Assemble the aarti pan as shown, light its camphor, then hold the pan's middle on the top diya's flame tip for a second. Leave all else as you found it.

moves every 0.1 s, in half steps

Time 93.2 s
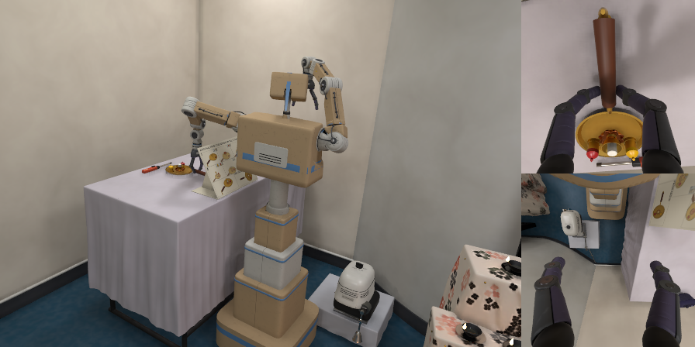C520 R568593799500600500416500554126t500426646i500574647e591558739 L412710825500600500437500422018t500518645i500483646e411602785

L470496462500526500500
L467494459500528500500
L466496458500530500500
L467496459500532500500
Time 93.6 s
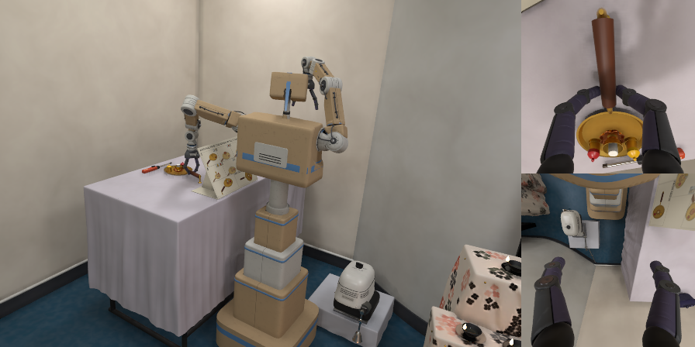C520 R568593799500600500416500554126t500426646i500574647e591558739 L405710818500600500422500437018t500518645i500483646e411599780

L466494458500530500500
L467496459500530500500
L468496457500530500500e502496477
L468494457500528500500
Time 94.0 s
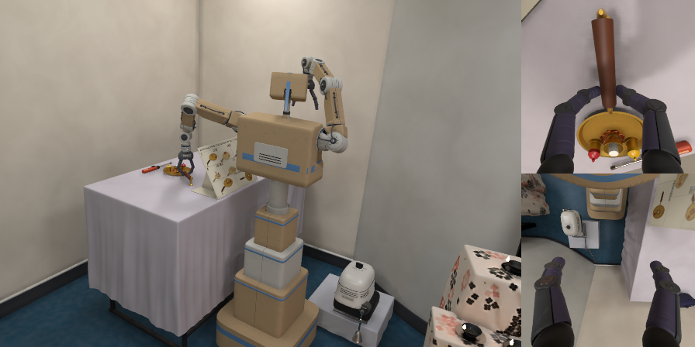C520 R568593799500600500416500554126t500426646i500574647e591558739 L398710809500600500410500456018t500518646i500483646e412597775

L467496459500528500500
L466496458500528500500
L466496458500526500500
L468496457500526500500
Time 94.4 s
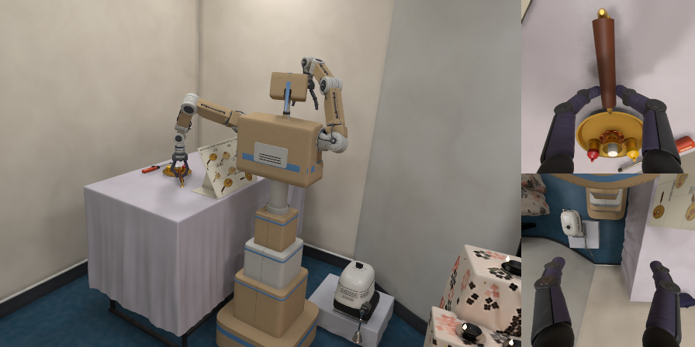C520 R568593799500600500416500554126t500426646i500574647e591558739 L390710801501600500403501474018t500518645i500483646e412596772

L468494457501526502500
L466496458501524502500
L466496458500522500500
L467496459500522500500
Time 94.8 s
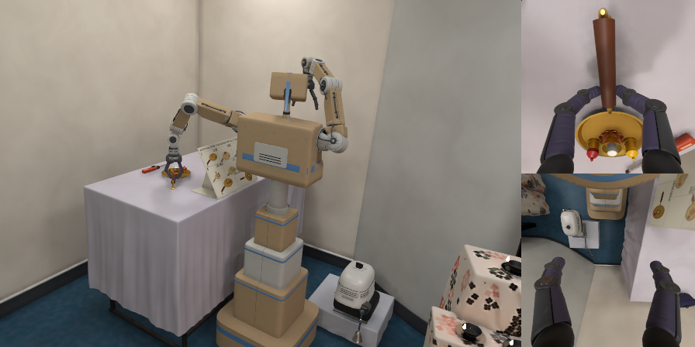C520 R568593798500600500416500554126t500426646i500574647e591558739 L383710793501600500400501491018t500518645i500483646e413596770

L468496457498522501500
L467496459500520500500
L466496458500520500500
L466496458500518500500
